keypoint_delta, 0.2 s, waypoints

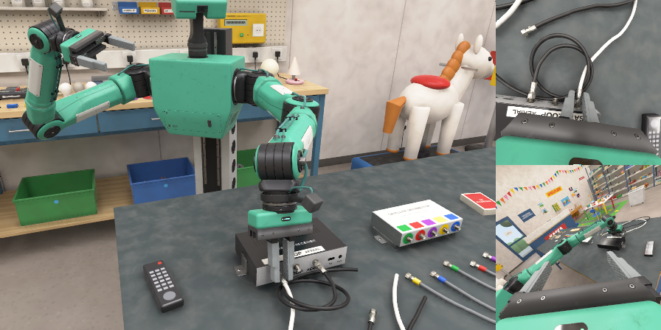R -330 114 955, 94 19 -29, -34 31 -89, 110. L 68 452 541, 4 93 -36, -93 -9 -35, 16. Camera 492, 1 40 92, 100 -1 0

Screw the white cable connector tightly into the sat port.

R499500500501500500501500500 L465503493564502512562482512
